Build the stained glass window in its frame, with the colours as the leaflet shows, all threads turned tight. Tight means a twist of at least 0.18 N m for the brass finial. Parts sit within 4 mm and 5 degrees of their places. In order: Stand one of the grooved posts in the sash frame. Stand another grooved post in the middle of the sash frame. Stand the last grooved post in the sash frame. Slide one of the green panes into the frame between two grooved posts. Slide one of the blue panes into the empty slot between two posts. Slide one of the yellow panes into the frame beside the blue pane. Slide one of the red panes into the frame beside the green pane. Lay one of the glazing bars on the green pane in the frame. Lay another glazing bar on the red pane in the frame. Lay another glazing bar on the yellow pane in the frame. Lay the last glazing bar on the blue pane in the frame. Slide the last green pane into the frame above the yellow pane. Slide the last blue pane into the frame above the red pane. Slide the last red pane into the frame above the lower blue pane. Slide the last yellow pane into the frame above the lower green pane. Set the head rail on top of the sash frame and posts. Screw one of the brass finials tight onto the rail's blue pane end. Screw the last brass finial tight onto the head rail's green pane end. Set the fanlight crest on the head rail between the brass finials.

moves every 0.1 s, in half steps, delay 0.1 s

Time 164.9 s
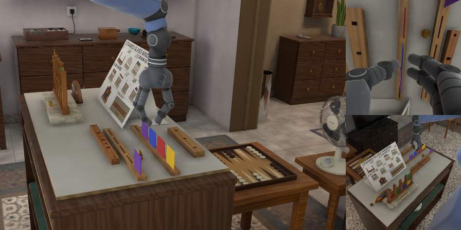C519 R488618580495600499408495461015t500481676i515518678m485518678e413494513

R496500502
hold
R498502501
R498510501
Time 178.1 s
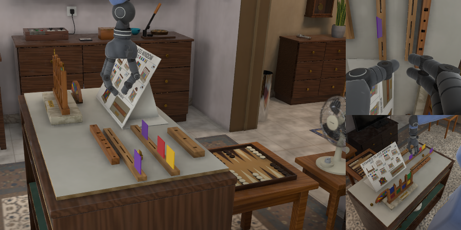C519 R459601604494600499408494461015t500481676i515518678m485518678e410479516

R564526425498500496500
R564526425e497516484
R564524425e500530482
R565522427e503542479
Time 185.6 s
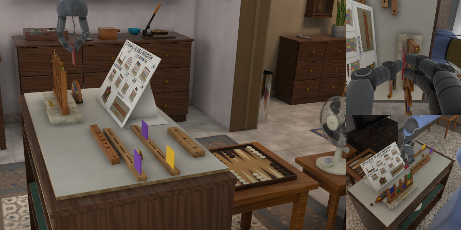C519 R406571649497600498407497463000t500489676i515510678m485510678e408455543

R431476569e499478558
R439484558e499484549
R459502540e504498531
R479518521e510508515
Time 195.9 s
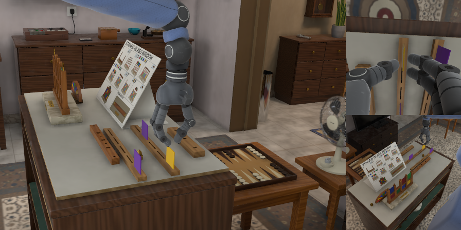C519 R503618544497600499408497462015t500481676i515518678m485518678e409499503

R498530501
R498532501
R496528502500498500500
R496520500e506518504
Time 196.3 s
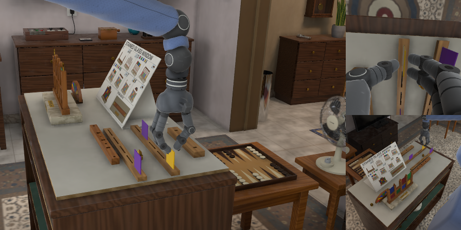C519 R503625544497600499408496462015t500481676i515518678m485518678e410502504

Re506516504
R496502500
hold
Rt500504500i500496500m500496500
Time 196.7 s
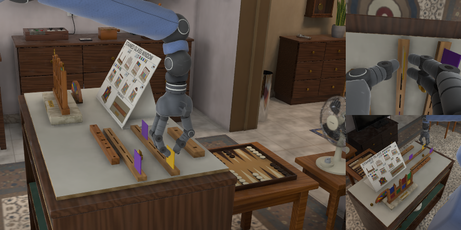C519 R503627544497600499408496461015t500481676i515518678m485518678e410504503

Rt500505500m500495500
Rt500505500i500496500m500495500
Rt500505500i500495500m500495500
Rt500505500m500495500
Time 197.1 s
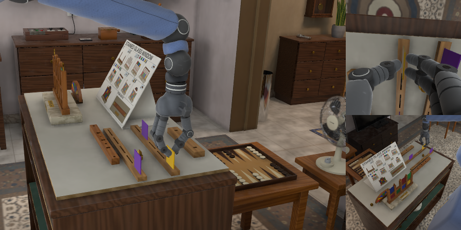C519 R503627544497600499408496461005t500486676i515514678m485513678e410504503

Rt500505500i500495500m500495500
Rt500499500i500495500m500499500
Rt500503499i500498499m500497499
R498500501t500506497i500497498m500495498
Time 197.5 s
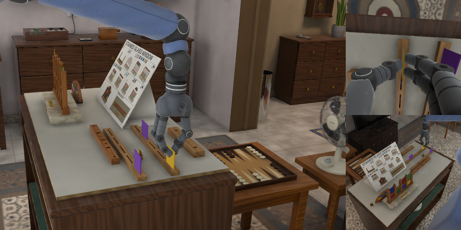C519 R503627544497600499408496461001t500487677i515510679m485510679e410504503

Rt500510496i500496498m500494497
Rt500508496i500495498
Rt500508497i500494498
Rm500494498
hold
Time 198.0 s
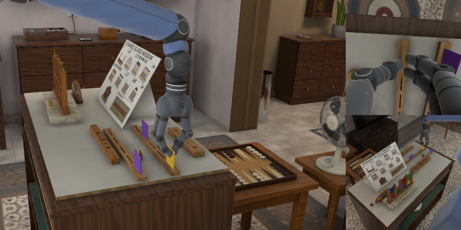C519 R503627544497600499408496461000t500489676i515510678m485510678e410504503

hold
R496484502
R494468505
R481454520
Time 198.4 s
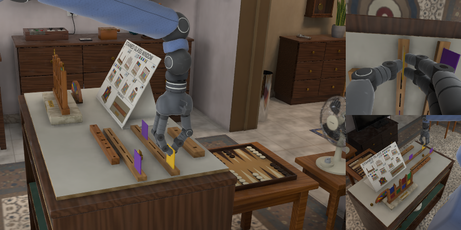C519 R503625544497600499408497461000t500489677i515510678m485510678e410504503

R467450538
R450454557
R436464571
R432468575e496482500
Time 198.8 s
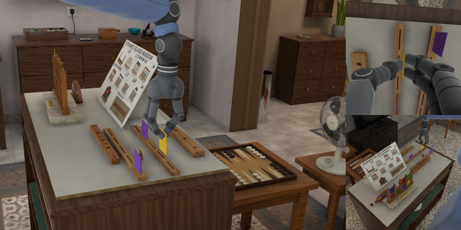C519 R495615554498600499408497461000t500489677i515510678m485510678e407499500

R433466577499502503500e498480505
R431466578e500480509
R431468578e500482509
R433466577e504484513
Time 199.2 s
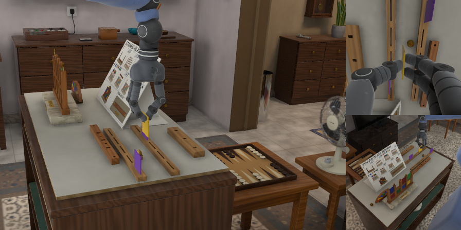C519 R480608570497600498408497462000t500489677i515510678m485510678e405495499

R431466578e505482515
R432466580e506480517
R432466580e504462527
R432466580e503450534
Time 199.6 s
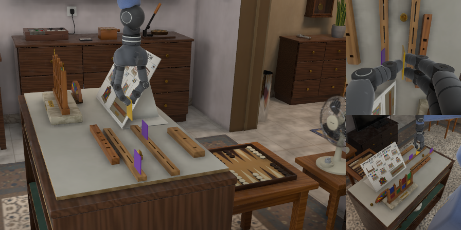C519 R466600587497600498408497462000t500489677i515510678m485510678e406491502

R431466578e505458533
R431466578e509470533
R433466577e510474535
R433468577501502502500e511476537
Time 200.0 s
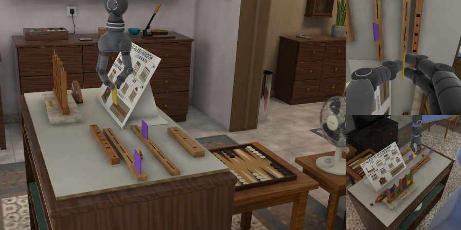C519 R451593604497600498408497462000t500489677i515510678m485510678e407481509

R432468580e505456547
R432468580e499440554
R430464580e501450553
R432466580e506466550
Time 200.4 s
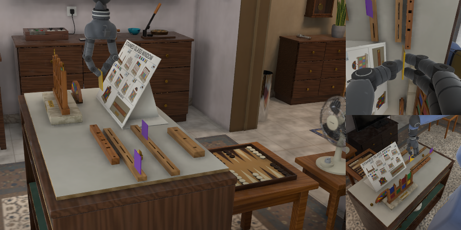C519 R436586620497600498407496463000t500489677i515510678m485510678e408471520

R433468577e507472552
R433468577e506472555
R432466580e505472557
R432466580e505472560
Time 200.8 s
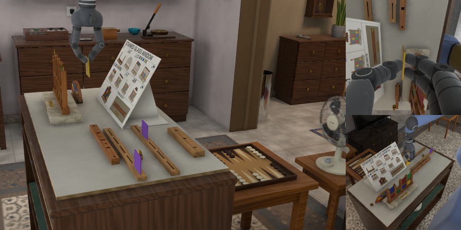C519 R422578637497600498407496463000t500489677i515510678m485510678e409464533

R432466580e503472561
R429466579e501472562
R431466578501502502500e499472563
R433468577e498472565
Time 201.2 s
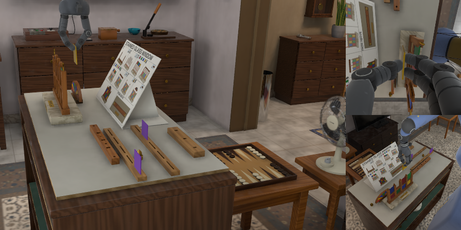C519 R407571654497600498407496463000t500489677i515510678m485510678e410456548

R434468579e496474566
R432468580e493474568
R433472577e493478568
R442498564e500492560
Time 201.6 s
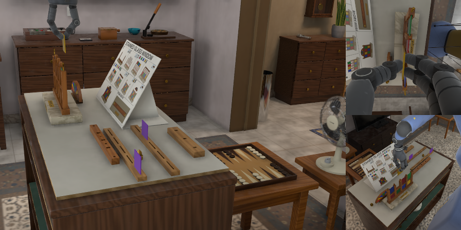C519 R393564671496600498407496463000t500489677i515510678m485510678e409450564

R456526548
R477536527
R491532509
R496520500
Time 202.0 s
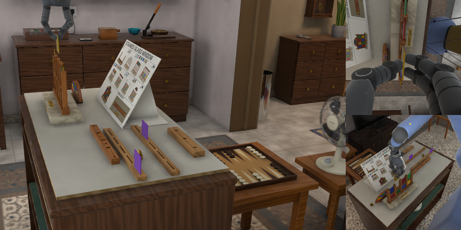C519 R385568679496600498407495464000t500489677i515510678m485510678e410450577

hold
hold
hold
hold
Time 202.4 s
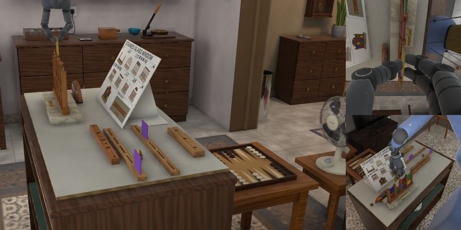C519 R385570679496600498407495463000t500489677i515510678m485510678e411452577

hold
R498502501
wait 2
R496506502
R496512502499500503500
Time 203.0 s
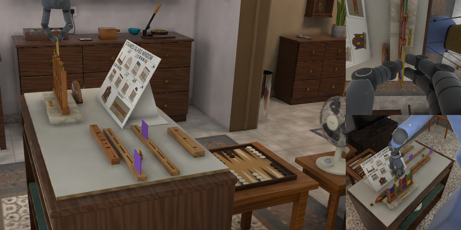C519 R385570679496600498407495463000t500489677i515510678m485510678e411452577

R496510502
R496508502
R496512502
R496518502
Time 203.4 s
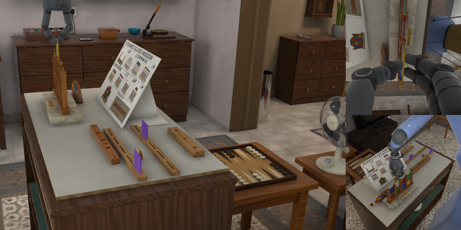C519 R385572679494600498407494463000t500489677i515510678m485510678e412453578

R498520501
R498518501
R498518501
R496520500
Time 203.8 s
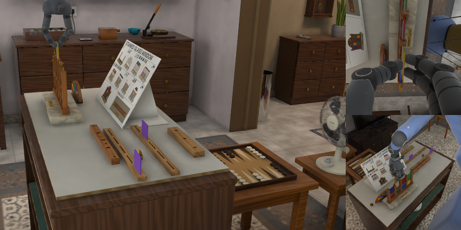C519 R385576679494600498407494463000t500489677i515510678m485510678e413456579

R496522500e504508500
R496524502e505508502
R496532502e509514505
R498540501
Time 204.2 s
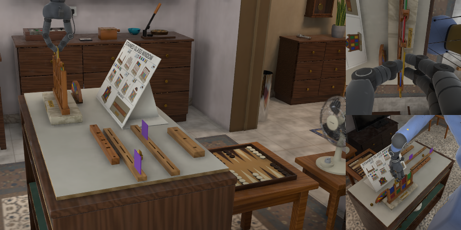C519 R385580679494600498407494463000t500489677i515510678m485510678e415458580

R498544501
R498546501500500500500
R496540502
R496532502
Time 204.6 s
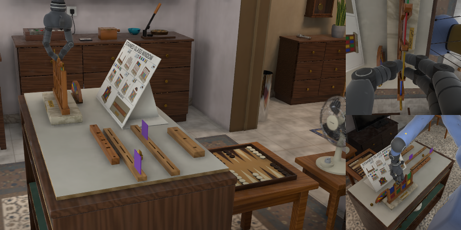C519 R385589679494600498407494463000t500489677i515510678m485510678e418464583

R496522500
R496516502
R496510502
hold
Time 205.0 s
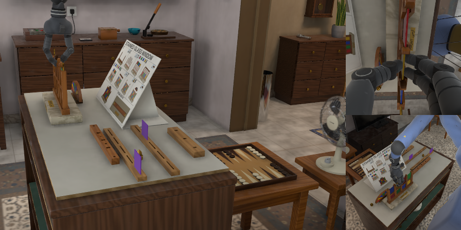C519 R385595679494600498407494463000t500489677i515510678m485510678e420467584

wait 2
Rt500505498i500495498m500495498
Rt500501499i500499499m500499499
Rt500499500i500501500m500501500
Rt500498500i500502500m500502500
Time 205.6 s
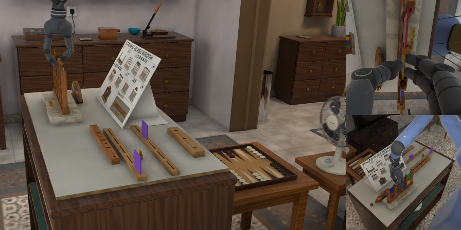C519 R385595679494600498407494463000t500488676i515511678m485510678e420467584

Rt500497500i500504500m500504500
Rt500496500i500505500m500505500
Rt500495500i500505500m500505500
Rt500496500
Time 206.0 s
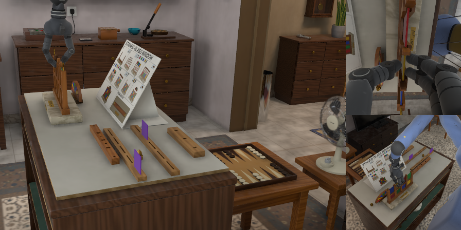C519 R385595679494600498407494463008t500485677i515515678m485515678e420468584

hold
hold
hold
hold
R498488501e492484493
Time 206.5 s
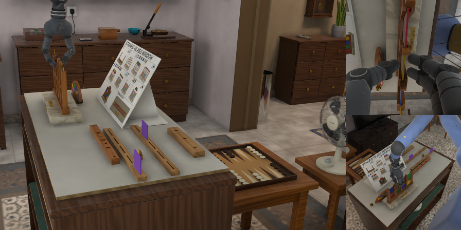C519 R385595679494600498407494463013t500481677i515517678m485517678e420468584

R498470501
R497446499
R503430496t500496500i500504500m500504500
R524430486t500489500i500511500m500511500
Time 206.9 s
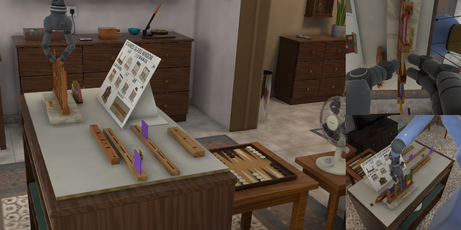C519 R385588679494600498407494463013t500481677i515517678m485517678e417463582

R550440474e479466443
R569476463t500493500e489486441
R579512457499498498500e504510443
R581534452e510524446
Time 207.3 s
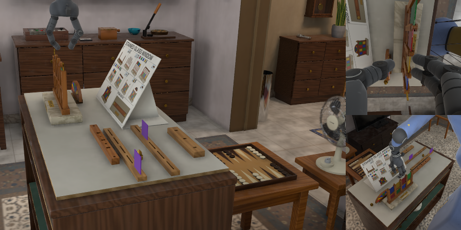C519 R395576674494600498407494463034t500471677i515527678m485527678e414457571

R578540449e511526448
R569544445500500496500e509528445
R561544437e506530439
R555546429e504530434
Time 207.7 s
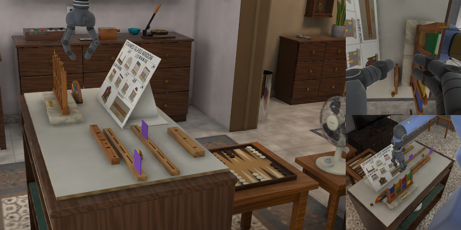C519 R413585662495600498407495463036t500470677i515528678m485528678e416463560

R548546424e502530430
R539546419e497530426
R531546416500498496500e494532423
R525546414e490532420
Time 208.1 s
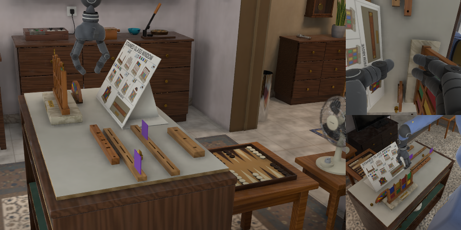C519 R424594645496600499407496462036t500470677i515528678m485528678e417470545

R525546413e489532421
R525546413e487536422
R525544413499500498500e483534424
R525544413e479534424
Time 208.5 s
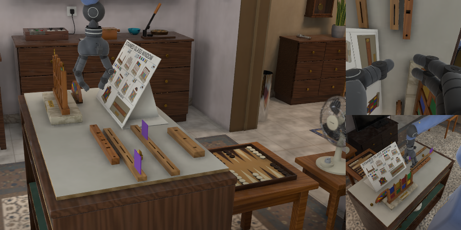C519 R431604626497600499408497462036t500470677i515528678m485528678e414477527

R525544413e478534426
R525546413499500498500e478552422
R525544414500498496500e475568416
R525546413
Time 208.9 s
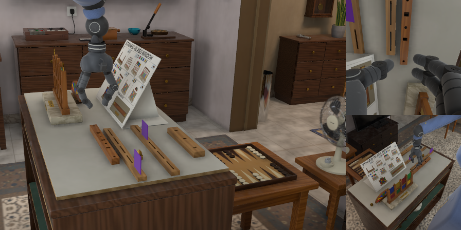C519 R437614607498600500408498461036t500470677i515528678m485528678e410486511

R525544414
R520542426
R516538441
R509532464
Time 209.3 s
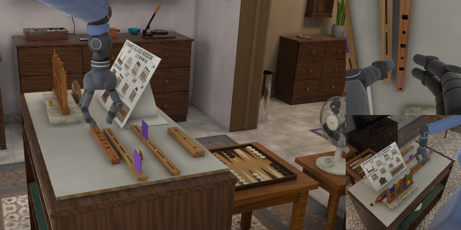C519 R443624588499600500408499461036t500470677i515528678m485528678e404498496

R502528486e496536482
R498516496e498530487
hold
hold
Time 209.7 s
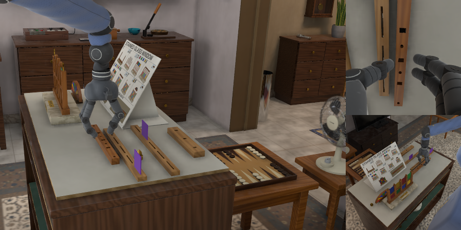C519 R444630583499600500408499461036t500470677i515528678m485528678e402504492

hold
hold
hold
R499500503
hold
